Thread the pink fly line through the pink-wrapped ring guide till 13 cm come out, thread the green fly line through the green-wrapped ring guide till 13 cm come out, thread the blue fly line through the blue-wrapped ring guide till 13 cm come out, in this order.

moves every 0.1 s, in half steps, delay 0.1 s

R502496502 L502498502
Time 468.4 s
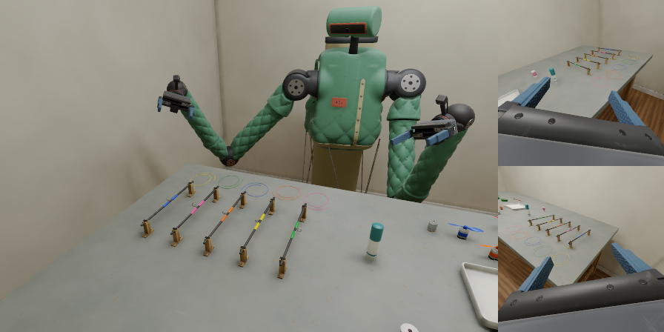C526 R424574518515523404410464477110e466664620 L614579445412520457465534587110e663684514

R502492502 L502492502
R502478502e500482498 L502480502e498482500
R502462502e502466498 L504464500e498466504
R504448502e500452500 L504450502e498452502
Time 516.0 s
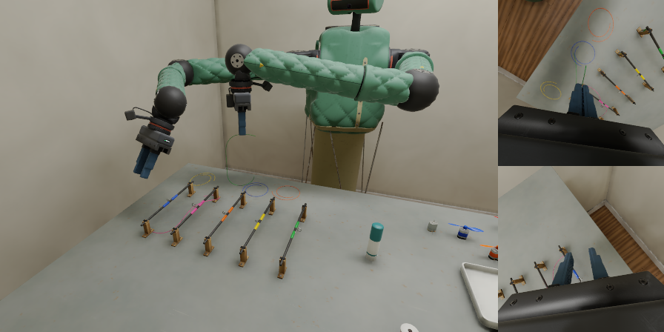C526 R419589422459582459429500571030e424541570 L490574460499600491507491401001e615541453

Re504504484 L526464477496540500500e518480492
L531474469496538502500e528490487
L537482463496538502500e532496485
L541494461496538502500
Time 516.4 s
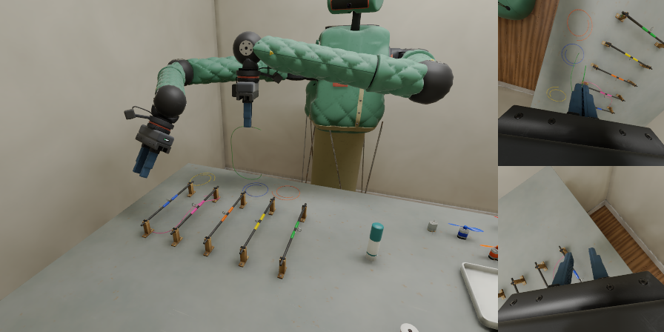C526 R419589422459582459429500571030e424540570 L495567455496599489478488403001e621535451

L539492461496538502500
L537490459496538502500
L539490459496540502500
L539490461496540502500
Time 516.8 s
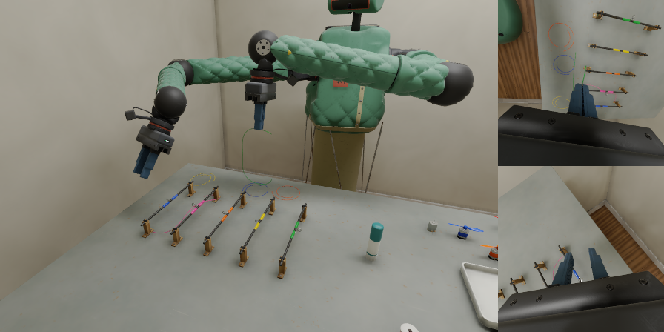C526 R419589422459582459429500571030e424540570 L503567446491599488452485414001e632535447

L543490459496540502500
L541492459498538502500
L541492457498538504500
L539492459498538504500
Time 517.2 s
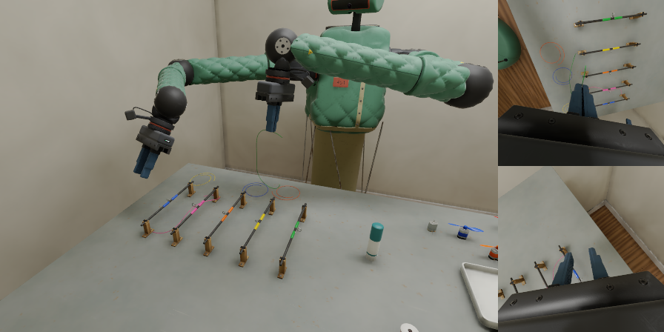C526 R419589422459582459429500571030e424540571 L511565437486598489430483431001e642536444

L541492459498540504500
L541492461498540504500e536510493
L541492461498538504500
L539490459498538504500
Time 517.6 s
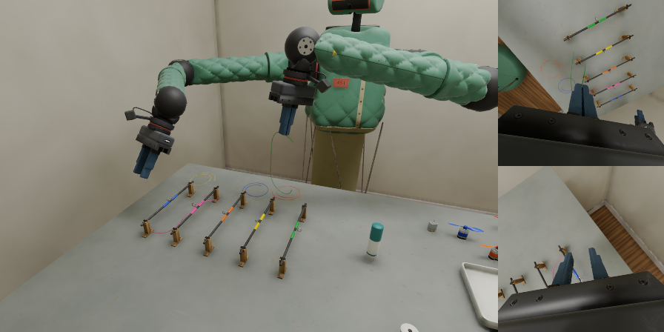C526 R419590422459582459429500571030e424541571 L519564428481598493413479454001e653538442

L539490457498540504500
L539492459498538504500
L541492459500538504500
L539492461500538504500
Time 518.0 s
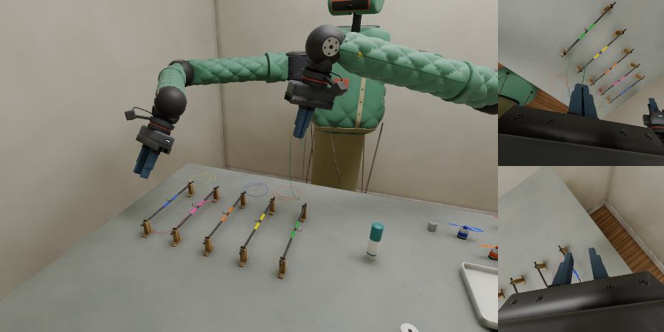C526 R419589422459582459429500571030e424541571 L527563419476597498405476481001e661540440

L539498461500538504500
L537504463500538506500e516518500
L537512463500538506500
L537516463500540504500
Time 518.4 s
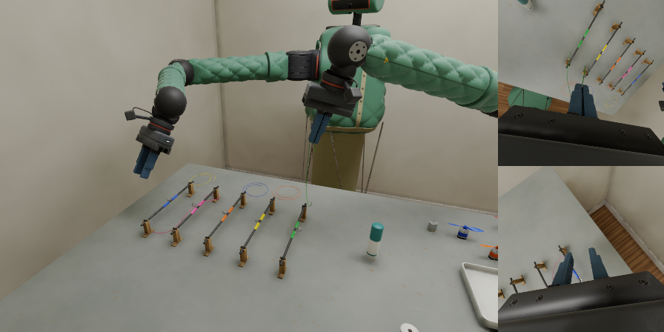C526 R419589422459582459429500571030e424541571 L535563410473596505404473508001e668543440

L537524465500540502500
L535522463502538504500
L529528467502536504500
L525536471502538504500
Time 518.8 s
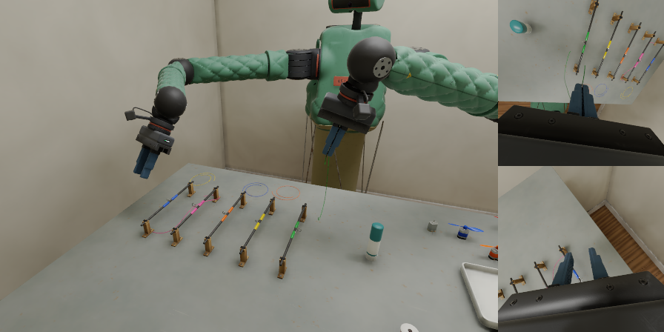C526 R419589422459582459429500571030e424540571 L542569403474595514411470535001e671547440

L512550482502536504500
L498564490500532502500e464534503
L486578498500530502500e460536505
L480582500502530502500
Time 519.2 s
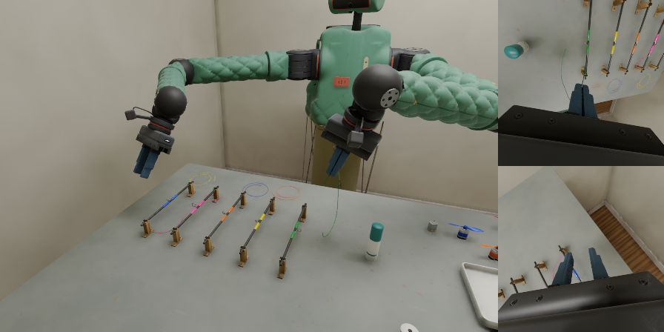C526 R419590422459582459429500571030e424540571 L543581399476595521423468556001e670553441

L478580502502528502500
L480580504502524502500
L484566504500518502500
L486556502500512502500
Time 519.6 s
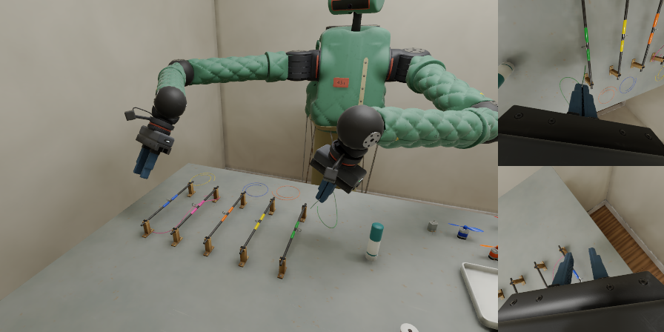C526 R419590422459582459429500571030e424541571 L539599399480594528436466568001e663562442

L488548502e466522509
L490540502500502500500
L492526502
L496518502
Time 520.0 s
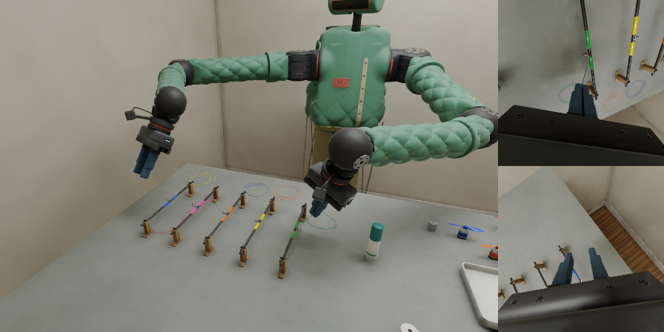C526 R419589422459582459429500571030e424541571 L536609399481594529439466571001e659566443

L500510502
L502504502
hold
hold
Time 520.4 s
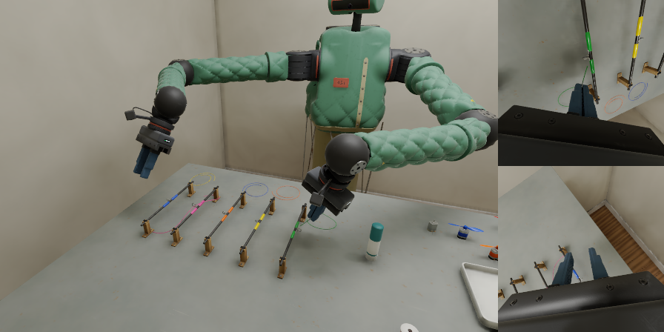C526 R419589422459582459429500571030e424541571 L535611399481594529439466571001e658568443

hold
hold
hold
hold
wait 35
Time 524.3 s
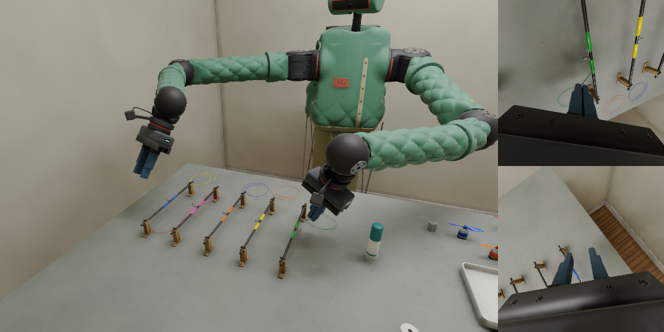C526 R419589422459582459429500571030e424541571 L535611399481594529439466571001e658568443

hold
hold
hold
L498500502
L496506502
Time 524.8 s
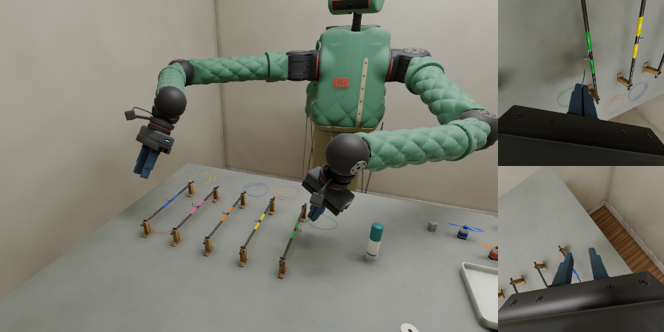C526 R419589422459582459429500571030e424541571 L535611399481594529439466571001e658568443

L494512502
L492514502
L492512502
L494508502
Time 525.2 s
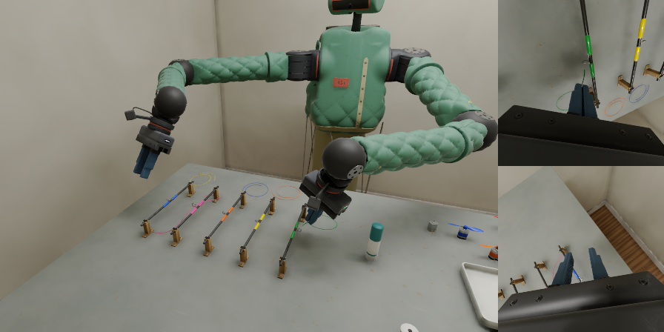C526 R419589422459582459429500571030e424541571 L533614399481594529439466571001e656569444

L496506502
L498504502
hold
hold
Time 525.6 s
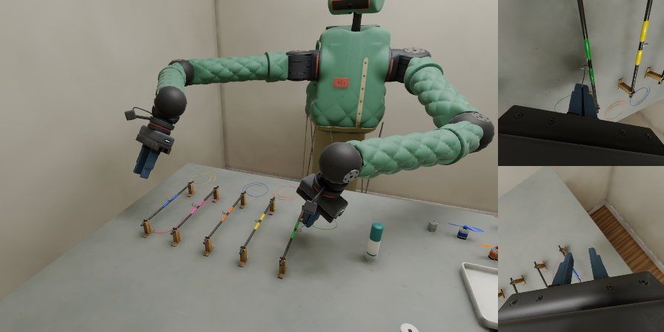C526 R419589422459582459429500571030e424541571 L532616399481594529439466571001e655570444

hold
L502496500
L502496498
L500494496
L500492496
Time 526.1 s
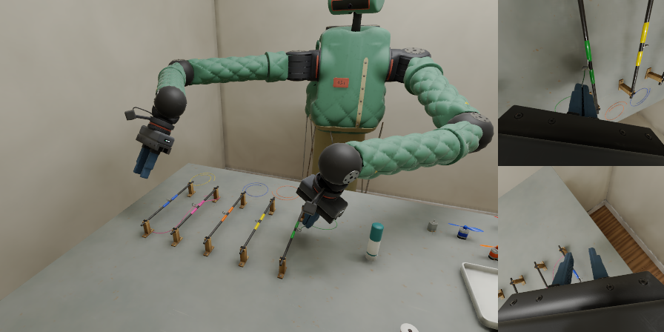C526 R419589422459582459429500571030e424541571 L532616398481594529439466571001e654570444

L498492496
L498492494500498500500
L498492494500496500500
L498492496500496500500
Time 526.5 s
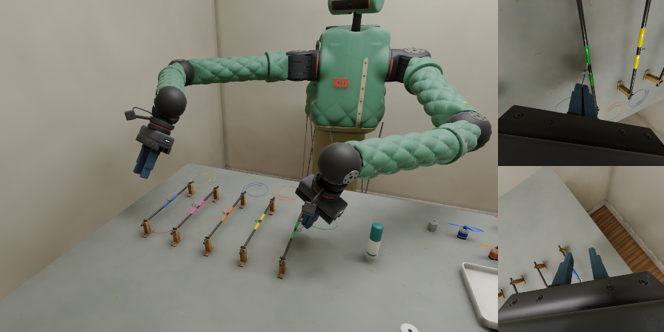C526 R419589422459582459429500571030e424541571 L531615397480594529438466570001e653569444

L498494498
L500496500500498500500
hold
hold
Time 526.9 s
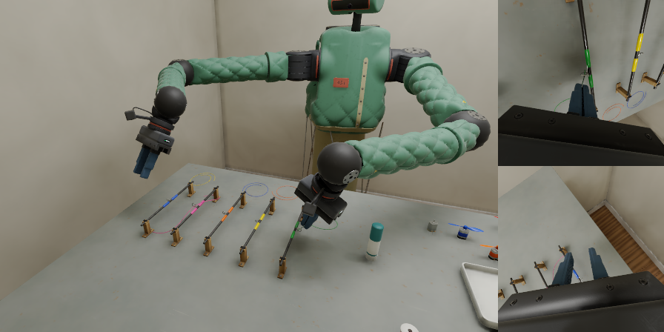C526 R419589422459582459429500571030e424541571 L530615396480594528437466569001e652569445

hold
L500492500500496500500
L498490498502492500500
L496488494502488498500
L494488490502486498500
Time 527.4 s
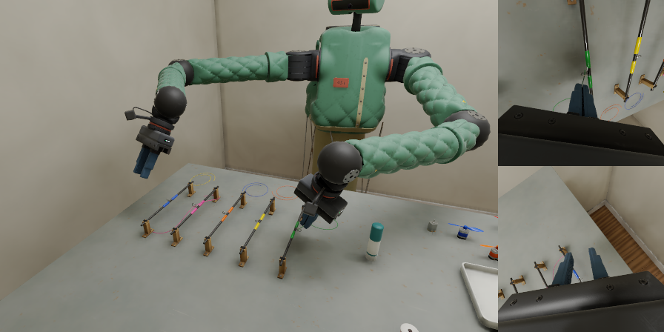C526 R419589422459582459429500571030e424541571 L530614396479594528434465566001e652569445

L492488488502486498500
L492490488502486498500
L494492490502488498500e466490507
L498494494500490500512
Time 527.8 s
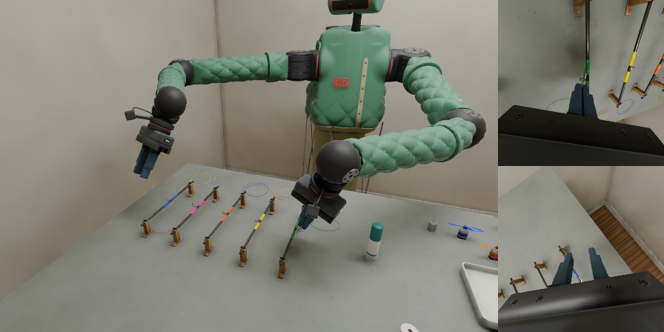C526 R419589422459582459429500571030e424541571 L528613393478594528427466559001e649567445

L500494498500494500500
hold
hold
hold
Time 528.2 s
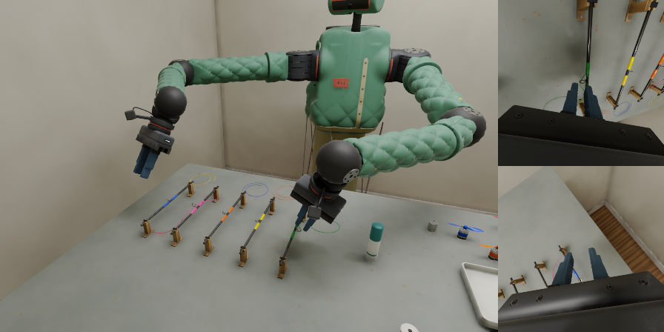C526 R419589422459582459429500571030e424541571 L527612392478594527425466556013e648566445

hold
L502496502
L502492502
L502486502
L502480502
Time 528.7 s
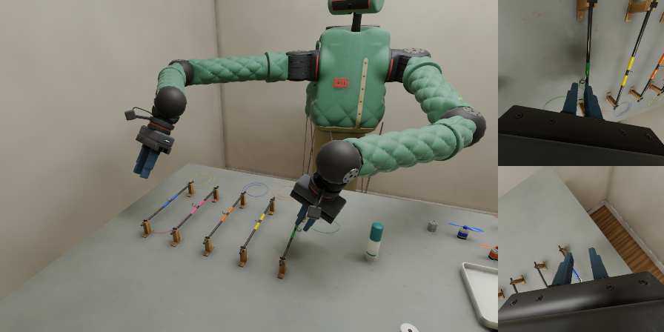C526 R419589422459582459429500571030e424541571 L527612392478594527425466556013e648566445

L502478502
L502482502
L502488502
hold
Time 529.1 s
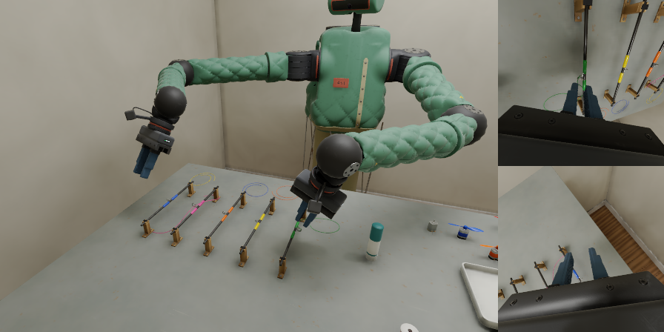C526 R419589422459582459429500571030e424541571 L527609392478594527425466556013e648565444

hold
hold
L502496498498496504500
L500496492496490510500
L496498484494482516500
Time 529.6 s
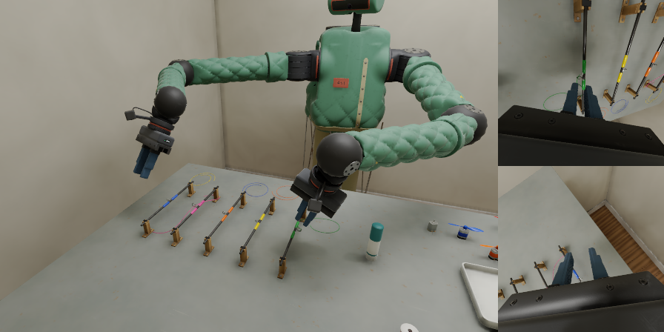C526 R419589422459582459429500571030e424541571 L527608392477593527424465555013e648565444

L494500480492478518500
L494506482492480518500
L496510486492482516500
L496512494494488510500
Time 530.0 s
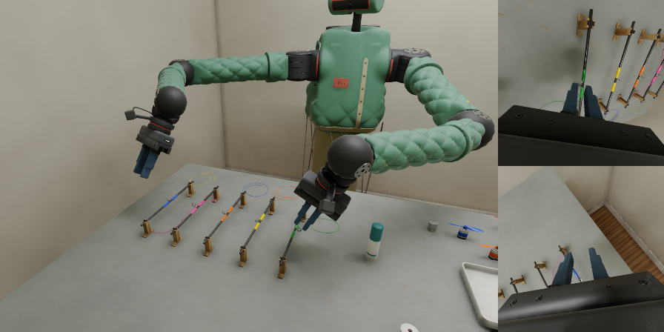C526 R419589422459582459429500571030e424541571 L525609388463591518422459547013e655569444

L496512500
L494512506
R502496502 L496510506
hold
